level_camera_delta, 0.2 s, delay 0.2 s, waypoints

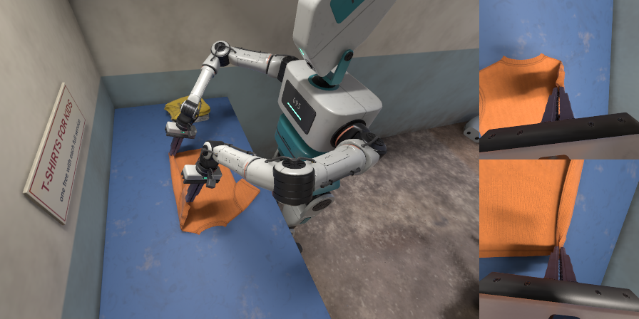R -263 815 726, -37 92 -14, -86 -40 -33, 4. L -133 750 439, -36 92 -14, -86 -39 -33, 4. Base. Camera 858, 6 76 65, 100 -8 0

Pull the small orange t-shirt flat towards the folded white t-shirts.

R503500500503500492496 L518505507503500491502 B500500500
